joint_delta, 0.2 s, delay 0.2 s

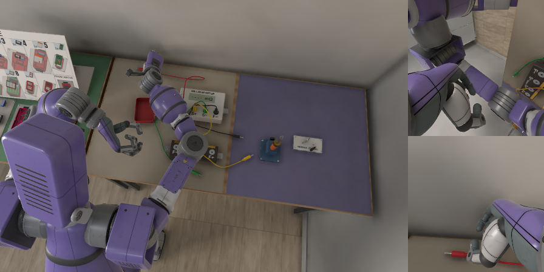R joints 113 25 -74 73 38 -49 81, 765 -37 53, 32 44 -84, 94 -25 22, 10, tips 17 29 106, 18 65 108, 6 44 74, -10 40 66. L joints 113 13 -45 114 109 -74 -109, 365 -151 259, 27 -91 -32, 91 14 38, 10, tips 18 -29 107, 18 -65 108, 7 -43 74, -10 -40 66. Torso joints 260. Base. Camera 121 -371 1068, 33 4 -94, 14 -99 1

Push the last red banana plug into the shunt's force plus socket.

R493493504493494503516499t500500500i500500500m500500500r500499499 L500500500500500500499500t500501500i500500500m500500500r500500500 B500500500
